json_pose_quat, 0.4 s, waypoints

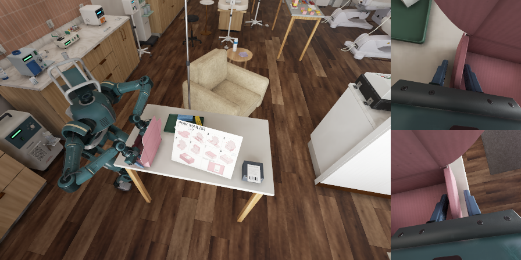R 445 -258 878, 54 -3 -84, -4 -100 0, 35. L 453 -28 878, 54 -3 -84, -5 -100 0, 35. Base. Camera 889 -787 1929, -10 64 -76, 99 16 0
{"right": {"position": [0.445, -0.258, 0.878], "rotation": [0.007, 0.960, -0.020, 0.279], "gripper": 0.035}, "left": {"position": [0.453, -0.028, 0.878], "rotation": [0.008, 0.959, -0.023, 0.282], "gripper": 0.035}, "base": [0.000, 0.000, 0.000]}

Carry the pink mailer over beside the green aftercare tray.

{"right": {"position": [0.422, -0.257, 0.913], "rotation": [0.006, 0.959, -0.020, 0.283]}, "left": {"position": [0.430, -0.026, 0.912], "rotation": [0.006, 0.957, -0.023, 0.289]}}
